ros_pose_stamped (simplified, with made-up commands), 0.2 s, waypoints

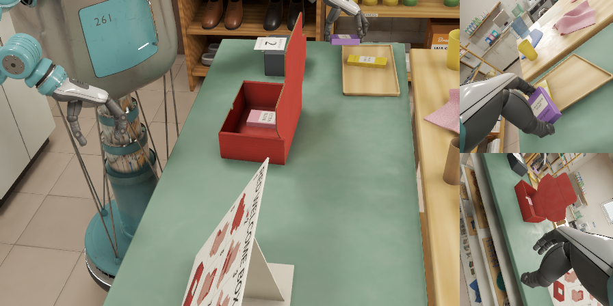R 423 -252 1030, 23 -11 -97, 42 91 0, 56, tips 15 11 124, 21 82 125, 4 82 125. L 422 539 949, 0 -6 -100, -71 -71 4, 76, tips 16 -4 125, 21 -97 127, 4 -93 125. Base. Camera 1323 -623 1690, -62 49 -62, 66 75 -7
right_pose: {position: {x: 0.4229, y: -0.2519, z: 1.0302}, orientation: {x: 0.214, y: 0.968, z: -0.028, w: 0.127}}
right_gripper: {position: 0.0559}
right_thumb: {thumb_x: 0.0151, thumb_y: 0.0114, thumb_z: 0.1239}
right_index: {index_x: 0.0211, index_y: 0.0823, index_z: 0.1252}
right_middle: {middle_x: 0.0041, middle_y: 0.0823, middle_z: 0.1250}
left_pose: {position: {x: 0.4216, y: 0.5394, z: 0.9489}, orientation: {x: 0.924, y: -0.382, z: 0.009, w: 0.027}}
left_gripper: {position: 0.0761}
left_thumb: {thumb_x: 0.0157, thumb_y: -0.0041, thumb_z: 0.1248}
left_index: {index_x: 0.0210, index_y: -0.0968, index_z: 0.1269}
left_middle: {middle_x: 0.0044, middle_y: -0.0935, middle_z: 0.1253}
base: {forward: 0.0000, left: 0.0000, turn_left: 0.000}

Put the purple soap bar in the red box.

right_pose: {position: {x: 0.4230, y: -0.2519, z: 1.0302}, orientation: {x: 0.214, y: 0.968, z: -0.028, w: 0.127}}
right_gripper: {position: 0.0562}
right_thumb: {thumb_x: 0.0152, thumb_y: 0.0112, thumb_z: 0.1239}
right_index: {index_x: 0.0211, index_y: 0.0825, index_z: 0.1252}
right_middle: {middle_x: 0.0041, middle_y: 0.0825, middle_z: 0.1251}
left_pose: {position: {x: 0.4094, y: 0.4702, z: 0.9721}, orientation: {x: 0.920, y: -0.385, z: 0.037, w: 0.071}}
left_gripper: {position: 0.0614}
left_thumb: {thumb_x: 0.0164, thumb_y: -0.0258, thumb_z: 0.1237}
left_index: {index_x: 0.0210, index_y: -0.0889, index_z: 0.1288}
left_middle: {middle_x: 0.0044, middle_y: -0.0834, middle_z: 0.1250}
base: {forward: 0.0000, left: -0.0001, turn_left: 0.000}
